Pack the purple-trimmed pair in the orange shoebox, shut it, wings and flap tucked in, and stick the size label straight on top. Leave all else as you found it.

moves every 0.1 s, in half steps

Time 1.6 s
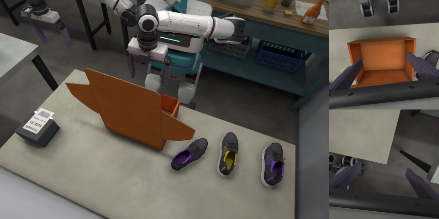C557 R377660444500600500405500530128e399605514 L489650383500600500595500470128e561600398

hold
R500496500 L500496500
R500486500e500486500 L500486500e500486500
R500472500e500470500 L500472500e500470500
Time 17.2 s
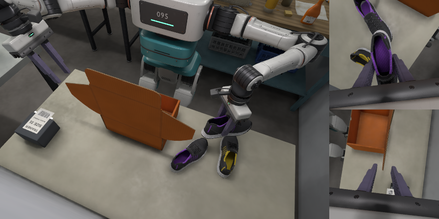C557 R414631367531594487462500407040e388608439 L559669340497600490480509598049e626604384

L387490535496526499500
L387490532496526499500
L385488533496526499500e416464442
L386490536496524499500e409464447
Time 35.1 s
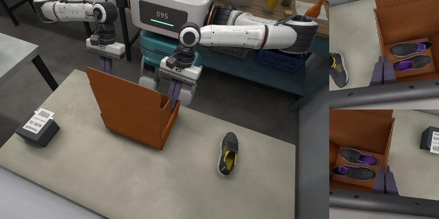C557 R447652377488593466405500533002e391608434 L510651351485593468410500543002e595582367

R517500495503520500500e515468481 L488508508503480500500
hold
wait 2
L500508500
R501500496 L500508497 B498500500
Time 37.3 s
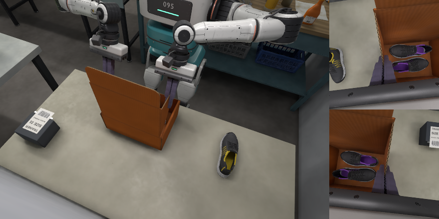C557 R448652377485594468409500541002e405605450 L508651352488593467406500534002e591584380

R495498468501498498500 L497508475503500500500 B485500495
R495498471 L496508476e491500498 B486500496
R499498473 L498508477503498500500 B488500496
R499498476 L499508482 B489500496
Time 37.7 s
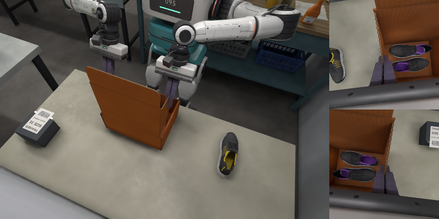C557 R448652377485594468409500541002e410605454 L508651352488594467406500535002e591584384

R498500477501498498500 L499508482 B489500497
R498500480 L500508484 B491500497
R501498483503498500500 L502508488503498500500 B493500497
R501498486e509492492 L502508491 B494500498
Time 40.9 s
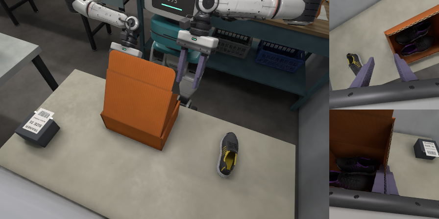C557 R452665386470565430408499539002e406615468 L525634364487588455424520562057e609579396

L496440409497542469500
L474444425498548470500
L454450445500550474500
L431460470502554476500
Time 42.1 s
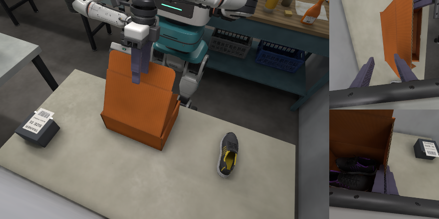C557 R452665386470565430408499538002e406615468 L483618358491597478536524590057e558573395

hold
hold
hold
hold
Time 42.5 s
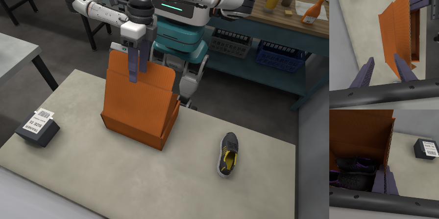C557 R452665386470565430408499538002e405615468 L482618359491597478538524589057e557573395

L511514519502500501500
L519530536503502500500
L521542538505502497500
L516554534509500495500
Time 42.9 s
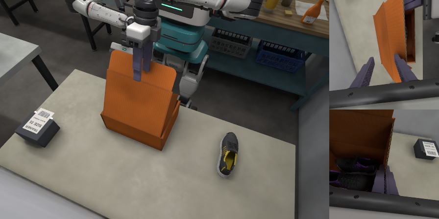C557 R452665386470564429408499538002e405616468 L485623365491597479539523589057e563573393

L511566527509500495500
R500496497503500500500 L509572518507500498500
L502568501
L496562489501500498500e495520491
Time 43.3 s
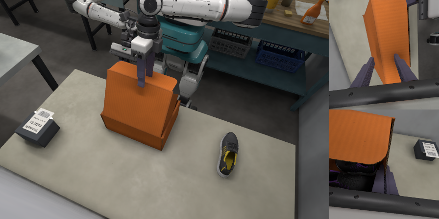C557 R452665386470564429407499538002e405616468 L486635368492598484538518591057e565579390

L491556480
L489546473501500498475
L492530478
hold
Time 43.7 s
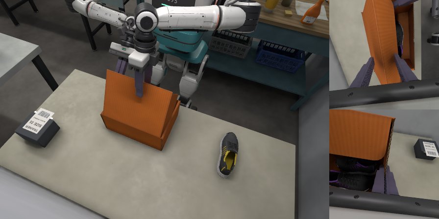C557 R452665386470565430408499538002e405615468 L485644365494599486539516591050e562582389

hold
hold
R502500501
R502500501500500500524
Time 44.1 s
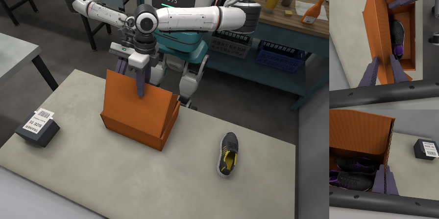C557 R452665386470565430408499538002e406615468 L484644364493599484539517591033e563582389

hold
L498502499500500500500
hold
R502502504503500500500
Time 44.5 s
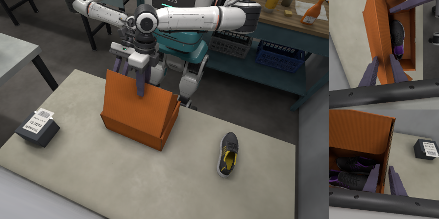C557 R452665386470565430408499538026e406615468 L484644364493599484539517591033e563582389

R510508526513500493500
R521512550526502487500
R527516565535502485500
R528516567535500485500
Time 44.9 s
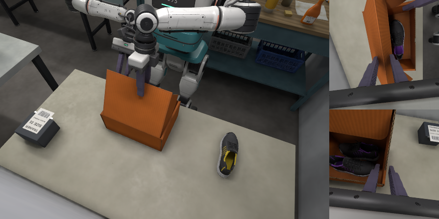C557 R456667396476578443408500539026e405614468 L484644364493599484539517591033e563582389

R510512554527500489500e491488511
R487508541516502493500
R460502537
R441500535503500500500
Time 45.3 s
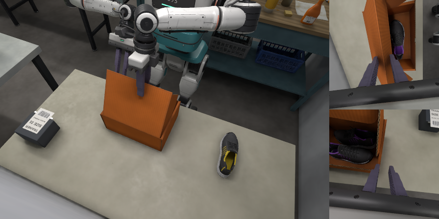C557 R452668408480586454408500539026e401613474 L484644364493599484539517591033e562582389

R442500530
R456500523
R476500514
hold
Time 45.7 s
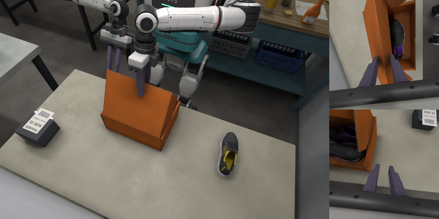C557 R444668412481587454408500539026e396613486 L484644364493599484539517591033e562582389

hold
hold
hold
hold
R476510478493488502504 L507516513491500505500
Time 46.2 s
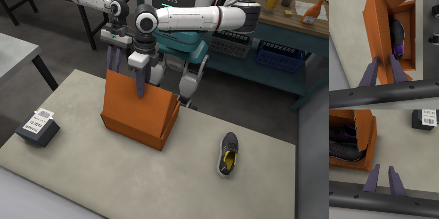C557 R445668412480587454408500539026e396613486 L484644364493599484539517591033e562582389

R452522458488474506500 L514532527480502509500
R433532446482464509500 L518542535477502510500
R422538437477458515500e485518575 L519548536477500510500
R420538440474456523500e490518569 L518554535477500510500
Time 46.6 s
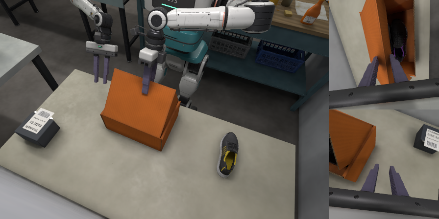C557 R431675401488579440401496515030e393617500 L488651371485593467537536586033e572581388

R423532445471456526500e494516562 L518558532477500510500
R427530454472458531500 L514560527477500510500
R429526461472462534500 L512560523477500510500
R430524466473462537500 L511554519480500509500
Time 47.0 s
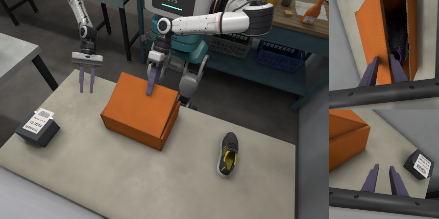C557 R415681390494563422404474486030e392621510 L491663377477583450534555576033e573583387

R429522471476464540500 L509544515485498506511
R428518475477466541500 L507530513498498499500
R427516479477466541500 L507520513515500491524
R427514485478468544500 L509512515527500489500e512496502
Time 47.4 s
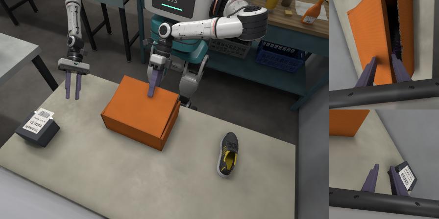C557 R397686384501545411427439469030e392624513 L492671381478584450534555577053e570586386

R429512486479470545500 L507506516531500487500
R431510490479474545500 L504504511534500486500
R432508491478476546500 L504508508535500485500
R434508496479480548500 L502508504537500483500
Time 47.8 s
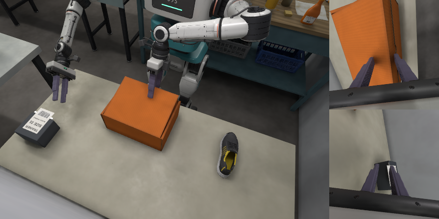C557 R381688382507531405461413469030e395635512 L493671383488596473538529588057e572586386

R439506499479484548500 L502512504538500482500
R448506501480488543500 L502518507535500485500
R459506503485492534500 L504524511530500488500
R477502502491496521500 L504532511519500492500
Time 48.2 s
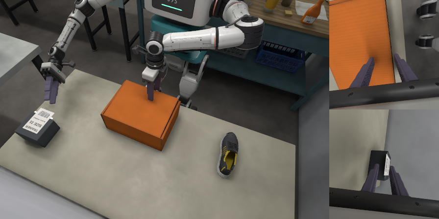C557 R371690382507521403491403478030e398645509 L494676385499600498540503592058e569592384

L504534508509500495500
L503524505
hold
hold
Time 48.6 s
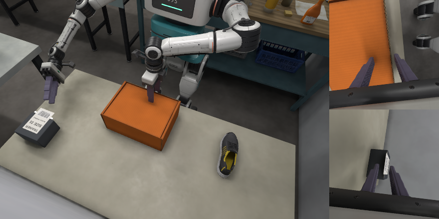C557 R371690382507521402492403479030e399646509 L494679386500600499540501592058e568595384

hold
R500502484 L502478501
R501504470 L501452498503500500469
R504504467 L494436479
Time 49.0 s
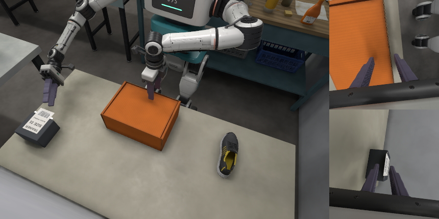C557 R371690378507520402492403479030e400646505 L494672385500600500540500592057e568593384

R503504471 L487436459500500500500
R502502476 L478436438e477476510
R500498477 L473434422
R502498478 L473436419
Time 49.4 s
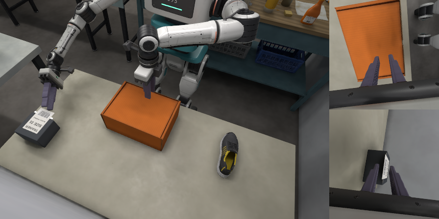C557 R371690373507521402492403479030e401647499 L489657371500600501540499592027e564588386

R502498478 L475442423
R501496480 L479452440
R501496483500500500470 L487466456
R500498490 L492482475
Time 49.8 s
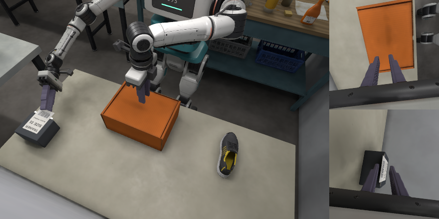C557 R372690369508521402492403479027e402647495 L485648359500600501540499592027e554587389

hold
hold
hold
R500500500 L501500498
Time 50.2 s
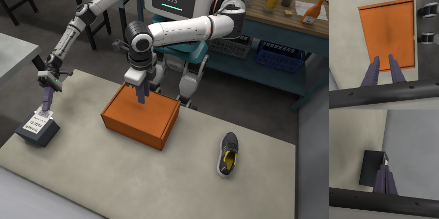C557 R371690369507521402492403479000e402647494 L485648359500600500540500592027e553587389

hold
hold
hold
R503476505 L500500500500482500500
R507450511 L500500500500460500500
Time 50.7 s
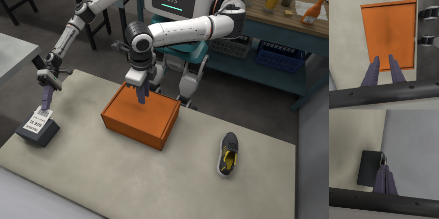C557 R372686369507521402492403479000e401646495 L485648358500600500531500595027e554587389

R515438510499500504500 L500500500499446502500
R526438500497500507500 L500500500499440502500
R552448490497500507500 L500502500500436503500
R577460485497500507500 L499500502500434503500
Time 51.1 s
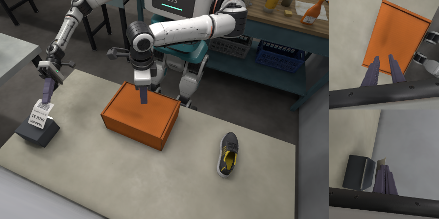C557 R381674369506519402497402481000e397640504 L485648358499600499484500599027e554586389

R595472484498500506500 L500500500499434502500
R602478485499500504500 L501500498499436502500e502486504
R605480485497500503500 L501500498499436502500
R607482489 L500500500499434502500
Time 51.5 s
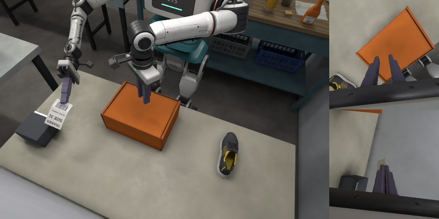C557 R404669365505518402500402482000e398642506 L485648358498600498438501579027e555584390

R605482495499498502500 L498500499500436503500
R605480498497500503500 L498498499500438503500
R605480500 L500500500500448500500
R606480503497500500500 L500500500500462500500
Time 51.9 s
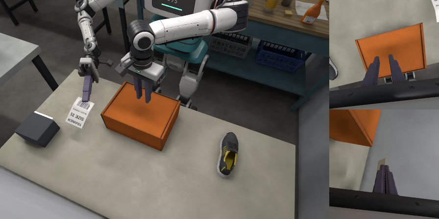C557 R427664365504517401501401483000e400646503 L485648358499600497411500546027e555583390

R606482506497500497500 L500500500499480502500
R605480508497500497500 L500500500500494500500
R604482512498500499500
R604488515500500497500
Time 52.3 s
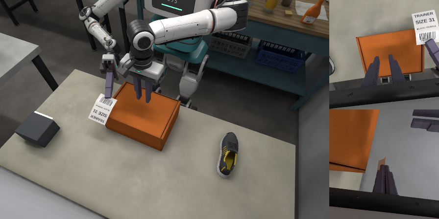C557 R451660367504515401500401485000e405653497 L485648358499600497408500540027e555582391

R606490519499502494500
R605494523501502493500
R602498523503500493500
R598506525506500492500
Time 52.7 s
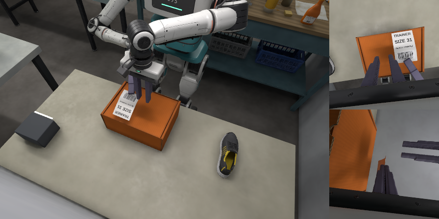C557 R474659372503517401494402483000e415662489 L485648358499600497409500540027e555582391

R580510521508502493500
R559510517507502495500e537518471
R531506510e517506483
R510500503e504502495
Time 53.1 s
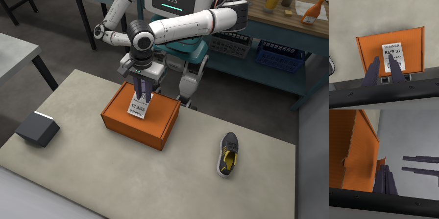C557 R484661376503520402491403480000e423667483 L485648358499600497409500540027e555583391

hold
hold
R499520502 L492526501
R499538504 L482552503
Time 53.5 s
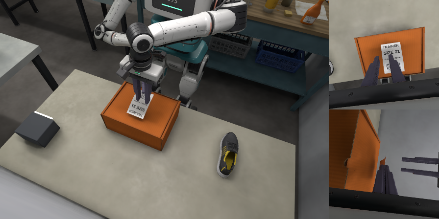C557 R485664376503520402491403480000e423668484 L484652358499600497409500541027e554583390

R499544507 L476570504
R502540510 L475576503
R504534511 L476576504
R504528508 L479568504
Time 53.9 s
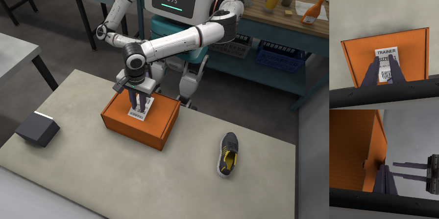C557 R485672378503520402491402480000e424671489 L479668359499600497409500541027e549592389

R502518504 L486554501
L493542499
L498534499
R500500500501500498514 L500530500
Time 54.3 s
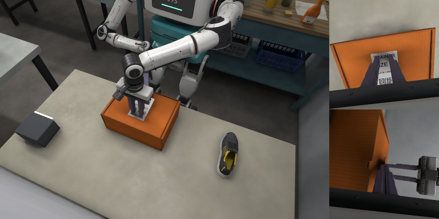C557 R485673378503520402491403480000e425672490 L477677359499600497409500541027e547597389

L500518500
hold
L500510500
hold
